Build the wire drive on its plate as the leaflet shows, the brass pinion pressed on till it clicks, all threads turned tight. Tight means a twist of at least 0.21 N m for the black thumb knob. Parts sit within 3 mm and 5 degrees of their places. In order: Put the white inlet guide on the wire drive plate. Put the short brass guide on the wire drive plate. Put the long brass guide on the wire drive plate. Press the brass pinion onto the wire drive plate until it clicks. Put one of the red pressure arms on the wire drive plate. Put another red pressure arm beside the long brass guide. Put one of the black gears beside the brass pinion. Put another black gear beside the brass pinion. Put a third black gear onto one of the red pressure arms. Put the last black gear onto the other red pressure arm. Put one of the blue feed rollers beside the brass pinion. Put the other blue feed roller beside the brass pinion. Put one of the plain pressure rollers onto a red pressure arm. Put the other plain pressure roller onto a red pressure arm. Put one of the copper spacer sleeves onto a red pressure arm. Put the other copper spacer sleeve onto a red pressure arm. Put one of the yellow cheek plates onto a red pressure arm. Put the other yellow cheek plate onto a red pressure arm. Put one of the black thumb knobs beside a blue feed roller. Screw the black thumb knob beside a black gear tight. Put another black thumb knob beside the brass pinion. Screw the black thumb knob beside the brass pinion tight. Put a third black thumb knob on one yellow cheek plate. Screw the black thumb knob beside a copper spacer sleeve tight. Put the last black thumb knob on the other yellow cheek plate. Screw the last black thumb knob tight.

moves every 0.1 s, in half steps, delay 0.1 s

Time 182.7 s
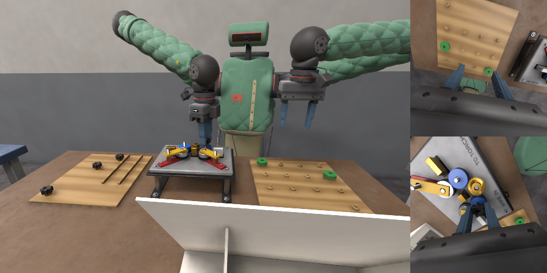C522 R500563394501600499546501589027e419468485 L567548386500600500400500509060e685486431

R499498503500500500511
hold
hold
R499496503
R500496504500480500500
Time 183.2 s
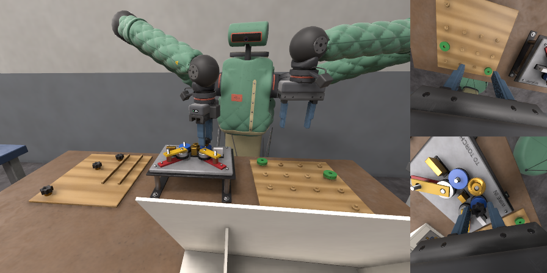C522 R500563394501600499546501589038e419468485 L566548386500600500400500509060e685486431

R500496504498436501500e489532483
R499498503498400501500
R496500501499386503500e482552477
R496500501499384503500
R499496503498388501500e484546482
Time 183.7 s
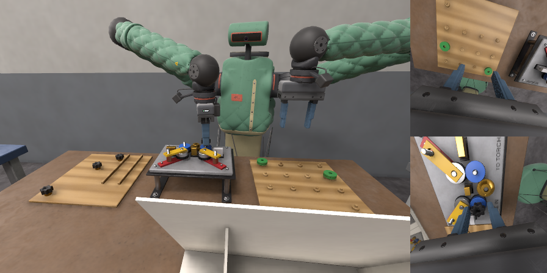C522 R500563394501600499484502599038e415475484 L566548386500600500400500509060e685485431

R500498504498386501500
R501496504499386503500e490544480
R499498503499386503500e493540481
R501498502498388501500
R499498503499388503500e493542483
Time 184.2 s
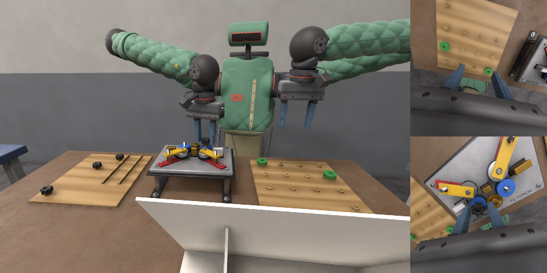C522 R500563394501600498403502523038e409487482 L566548386500600500400500509060e685485431

R499498503499388503500e496536484
R501496502499384503500
R499498503499388503500e496536484
R499498503498388501500
R501498502498388501500e497534486
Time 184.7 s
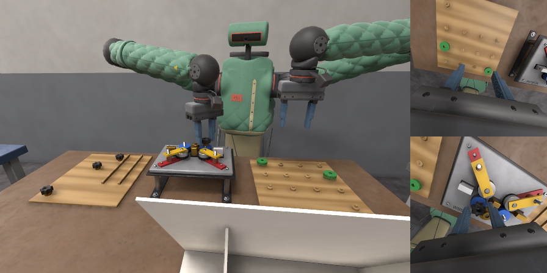C522 R500563394501600498432500427038e406495480 L566548386500600500400500509060e685485431

R499498503499386503500
R499496503499390503500e500530485
R499498503499390503500
R501498502498390501500e501528487
R501498502498392501500
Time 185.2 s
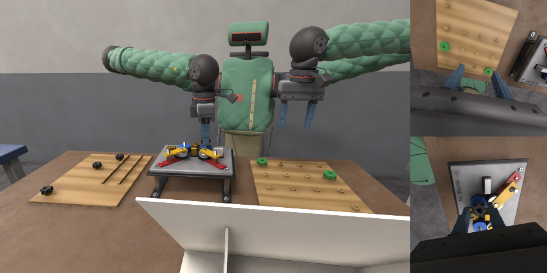C522 R500563394501600499520499402038e405501479 L566548386500600500400500509060e685485431

R499498503499392503500e500526489
R499498503499392503500
R501496502498398501462e502524488
R501498502498438501500
R499496503498476501500
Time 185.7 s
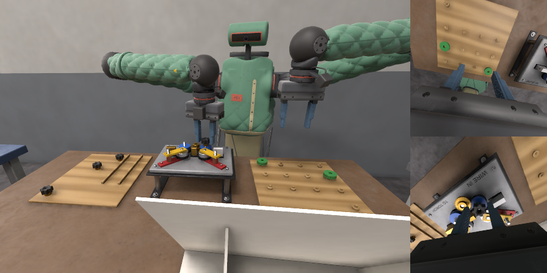C522 R500563394501600499593498463038e404506478 L566548386500600500400500509060e685485431

hold
hold
hold
R497498503500508500500
R497498503502546499500
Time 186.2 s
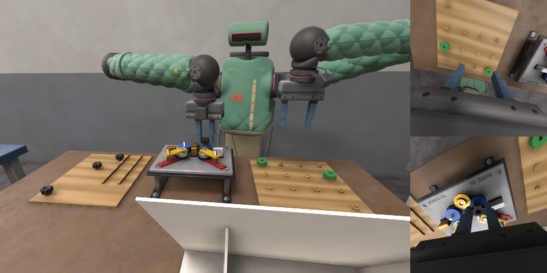C522 R500563394501600498596498471028e404506478 L566548386500600500400500509060e685485431

R497498503502588499500e509490494
R497498503501606497500
R497498503501610497500e509484496
R497498503501610497500
R497498503501612497500e509484496
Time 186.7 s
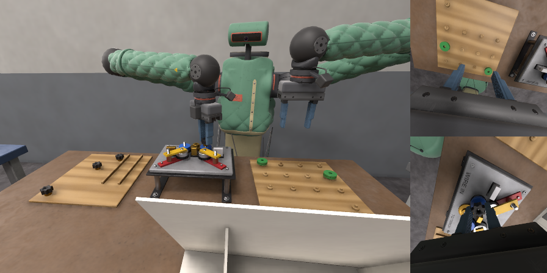C522 R500563394501600498535498406028e405501479 L566548386500600500400500509060e685485431

R497498503501610497500
R497498503501610497500e509484496
R497498503501610497500
R497498503501610497500e510482498
R497498503501614497500
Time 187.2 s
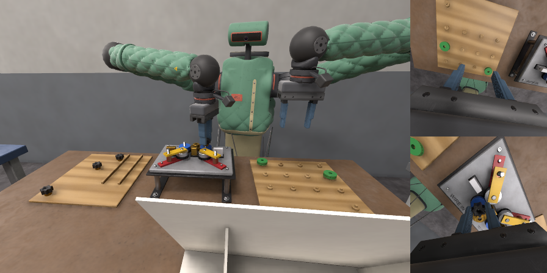C522 R500563394501600498448499414028e406496480 L566548386500600500400500509060e685485431

R497498503501616497500e514478497
R498498505501614497500
R498498505503616497500e516476496
R498498505503616497500
R498498505503618497500e518474497
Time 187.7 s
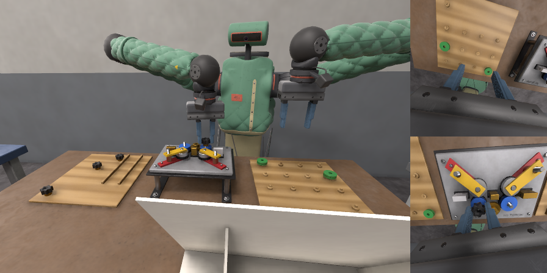C522 R500563394501600498400501503028e409489481 L566548386500600500400500509060e685485431

R497496503500616496500
R497496503500618496500e518474497
R497496503500618496500
R497496503500618496500e523470498
R497496503500618496500
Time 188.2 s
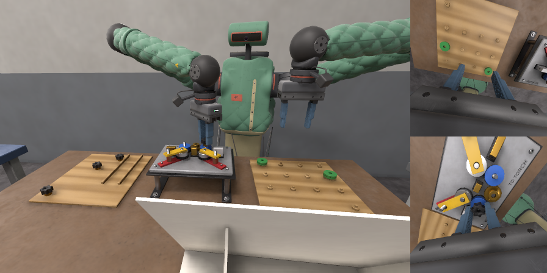C522 R500563394501600499455501589028e413479483 L566548386500600500400500509060e685485431

R497496503501616497500e527468498
R497496503501614497500
R497496503500594500500e528470495
R497496503500550500500
R497496503500516500500
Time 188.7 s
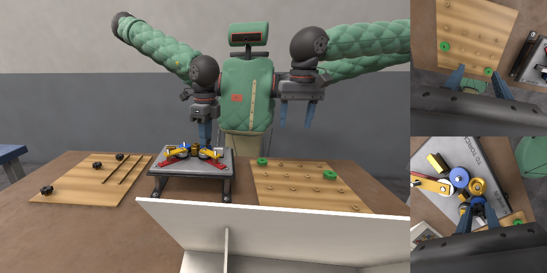C522 R500563394501600498545501589028e419469485 L566548386500600500400500509060e685485431

hold
hold
R497496503500502500510
hold
hold
hold
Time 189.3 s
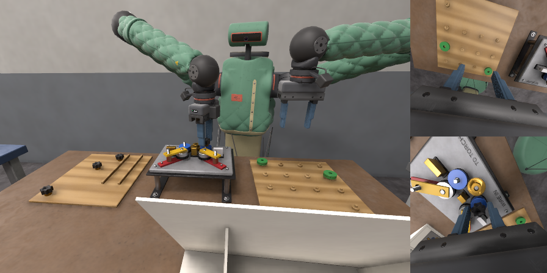C522 R500563394501600498548501588038e419468485 L566548386500600500400500509060e685485431

R501498502500480500500
R501498502500436500500e489534483
R499498503498402501500
R497498503499392503500e479550480
R497498503499392503500
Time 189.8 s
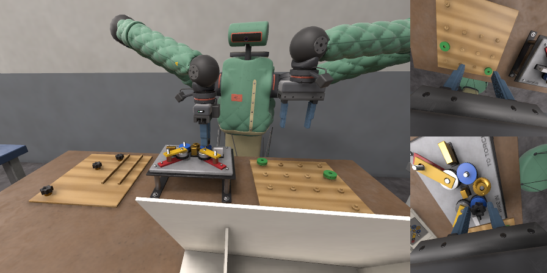C522 R500563394501600498498502600038e415475484 L566548386500600500400500509060e685485431

R499498503498390501500e486546482
R499498503498392501500
R501496504498388501500e489542483
R499498503499390503500
R499498503499392503500e493540481
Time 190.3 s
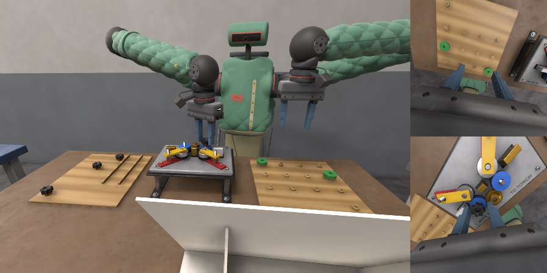C522 R500563394501600498414502550038e410485482 L566548386500600500400500509060e685485431

R499498503499390503500
R499498503498392501500e494536485
R499498503498390501500
R501498502499392503500e498534484
R501498502499390503500
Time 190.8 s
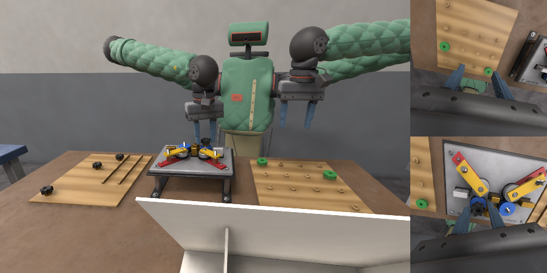C522 R500563394502600498412501452038e407493480 L566548386500600500400500509060e685485431

R501498502499390503500e499534486
R499498503498390501500
R499496503498390501500e499530487
R499496503499392503500
R500496504499392503500e499528487
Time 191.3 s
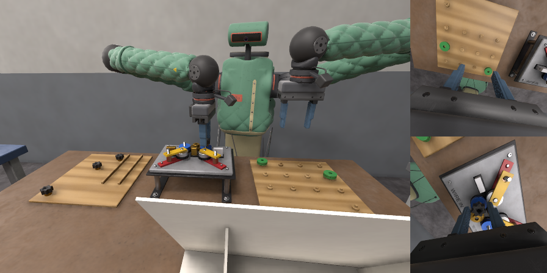C522 R500563394502600499486499401038e405499480 L566548386500600500400500509060e685485431

R499500503498390501500
R501498502498392501500e501528487
R501500502499390503500
R501496502498388501500e504524488
R499498503498412501462
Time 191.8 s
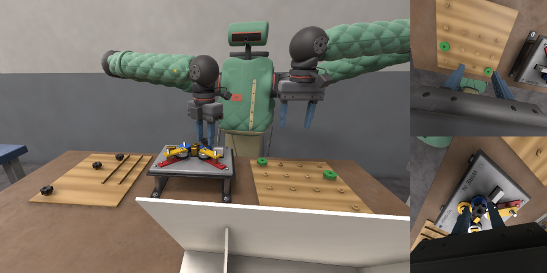C522 R500563394501600499584498445038e404506478 L566548386500600500400500509060e685485431

R499496503498456501500
hold
R499498503500498500500
hold
hold
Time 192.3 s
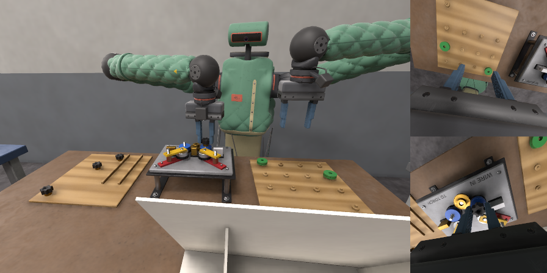C522 R500563394501600499596498473028e404507478 L567548386500600500400500509060e685485431

hold
hold
R497498503500546500500e508496493
R497498503502592499500
R497498503502610499500e507484497
R497498503501612497500
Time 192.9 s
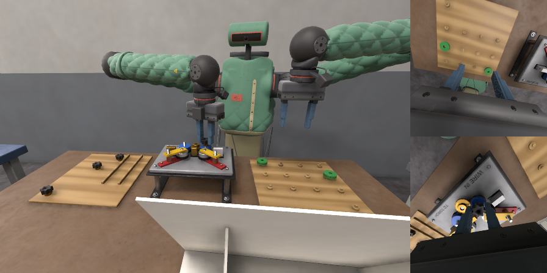C522 R501563394501600499577498436028e404506478 L566548386500600500400500509060e685485431

R497498503501610497500e509484496
R497498503501610497500
R497498503502612499500e509482496
R497498503502610499500
R497498503501612497500e510480498
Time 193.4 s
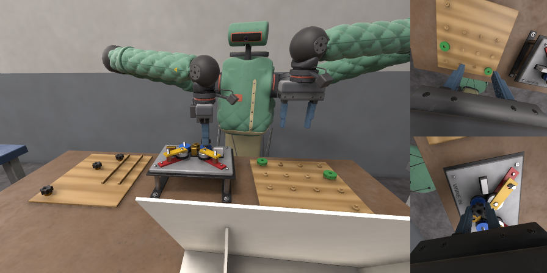C522 R501563394501600498475498403027e406498479 L566548386500600500400500509060e685485431

R497498503501610497500
R497498503503614497500e515480494
R498498505503614497500
R498498505502614499500e514478497
R498498505503616497500
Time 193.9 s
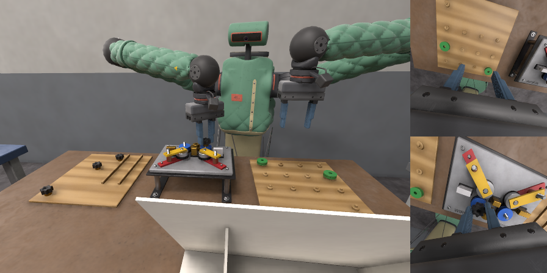C522 R500564394501600498408500462027e407492481 L566548386500600500400500509060e685485431

R498498505503616497500e516478496
R498498505503616497500
R498498505501614497500e518474497
R498498505501616497500
R498498505500616496500e517472500
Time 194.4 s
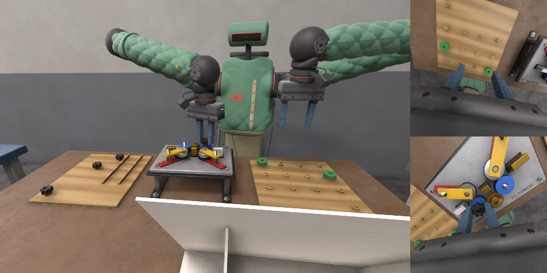C522 R500564394500600498422501562027e411484482 L566548386500600500400500509060e685485431

R498498505500614496500
R498498505501616497500e525470497
R498498505501618497500
R498498505501616497500e529466497
R497496503502596499500
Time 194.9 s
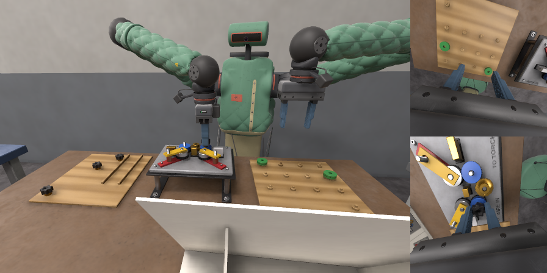C522 R500564394501600498517501598027e416474484 L566548386500600500400500509060e685486431

R497496503502550499500
hold
R497496503500502500500
hold
R497496503500500500511
hold
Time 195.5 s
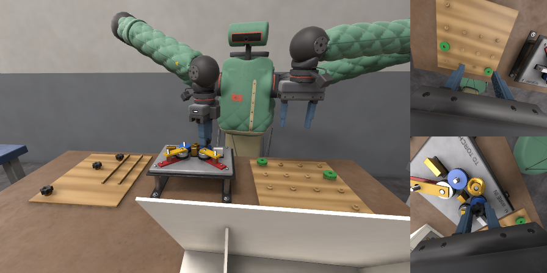C522 R500564394501600498547501588027e419469485 L566548386500600500400500509060e685485431

hold
hold
R501498502500478500500
R501498502498432501500e489534483
R499500503499400503500
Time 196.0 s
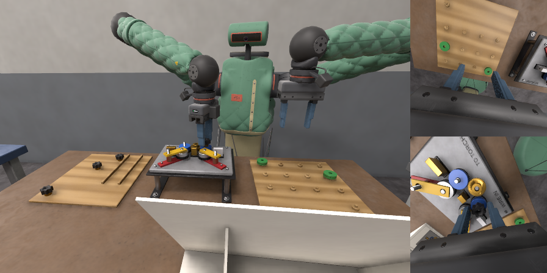C522 R500563394501600499542501591038e418470485 L566548386500600500400500509060e685485431

R499498503499388503500e481550479
R497498503498388501500
R499496503498388501500e484546482
R499498503499386503500
R501498504499388503500e493542481
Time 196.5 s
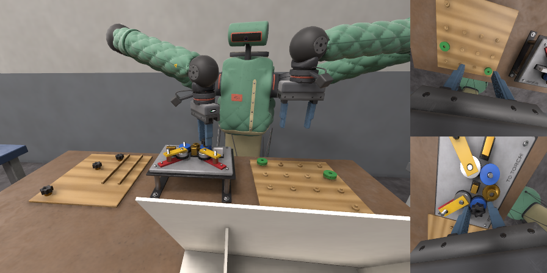C522 R500564394501600498438502578038e411482482 L566548386500600500400500509060e685485431

R499498503499388503500
R499496503499388503500e493538483
R499498503500390500500
R499498503498390501500e496536484
R499500503499390503500
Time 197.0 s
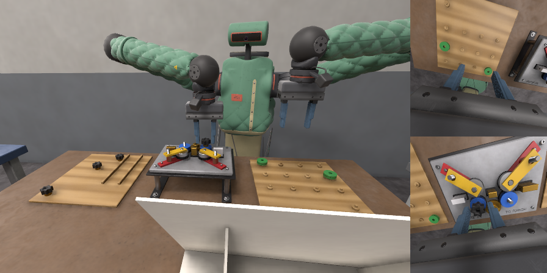C522 R500564394502600499401501485038e408491481 L566548386500600500400500509060e685485431

R501496502499390503500e500532483
R501498502499386503500
R501496502498388501500e499532486
R499498503498388501500
R499496503498388501500e499530487
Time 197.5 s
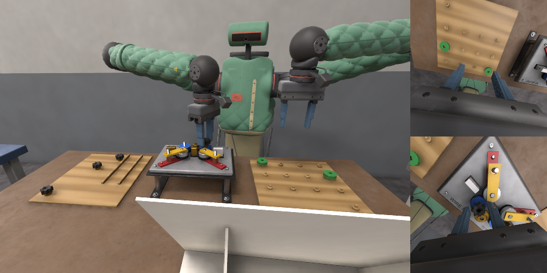C522 R500564394501600499463499407038e406498479 L566548386500600500400500509060e685485431

R500498504499390503500
R499498503499390503500e501528487
R501498502498390501500
R501498502498388501500e503528486
R499498503498388501500
